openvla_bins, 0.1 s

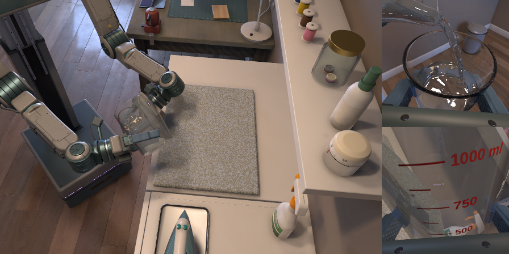R -104 33 901, 95 -24 19, 13 -23 -96, 107. L -205 8 1051, -68 73 -3, -67 -60 43, 74. Camera 929, 3 -60 -80

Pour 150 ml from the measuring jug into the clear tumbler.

128 130 130 132 125 130 226 128 128 128 128 128 128 149
